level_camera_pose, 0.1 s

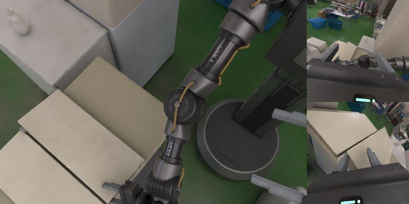R -161 939 28, -87 44 23, -16 -68 72, 52. L 187 442 86, -87 28 41, 43 1 90, 110. Camera 999, -1 94 35, 100 1 0
R460735257413544523484432572052 L547610271413528541543501590110

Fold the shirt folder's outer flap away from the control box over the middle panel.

R459738256413544521481429568052 L547610272
